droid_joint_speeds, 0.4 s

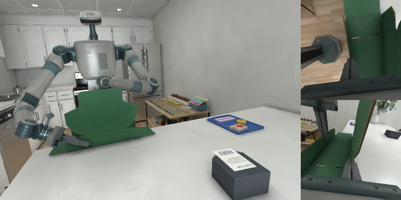R joints 36 31 -42 68 107 -67 -85, 643 -126 963, 4 88 -47, 100 -4 0, 2. L joints 50 15 -70 105 55 -104 -14, 496 1 989, -2 -1 -100, 100 -4 -2, 2. Torso joints 928. Base. Camera 1424 -58 1325, -92 33 -22, 35 93 -6

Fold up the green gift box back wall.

[0.00, 0.00, 0.00, -0.01, 0.00, 0.00, -0.01, 1.00, 0.00, -0.01, -0.01, 0.01, -0.02, -0.01, 0.03, 0.87, 0.000, 0.000, 0.000, 0.000]
